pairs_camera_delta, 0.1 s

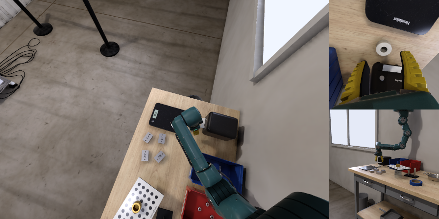R 173 99 748, 25 30 92, -22 -91 35, 69. Base. Camera 818, 0 -36 -93

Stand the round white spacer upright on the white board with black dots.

position x=+1 y=+1 z=+4 rotation rx=+0.0 ry=+0.1 rz=+0.0 grip=-1
